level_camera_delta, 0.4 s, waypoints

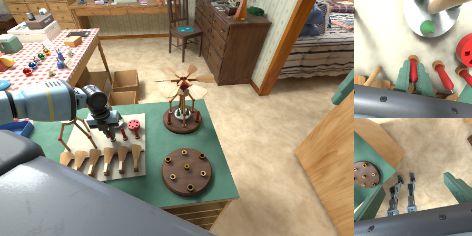R 384 209 240, 0 100 0, 93 0 -38, 110. L -292 569 453, 0 100 -1, 99 0 15, 13. Base. Camera 616, 0 71 70, 100 0 0

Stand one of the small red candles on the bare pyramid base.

L507448498500500500487 B500500500
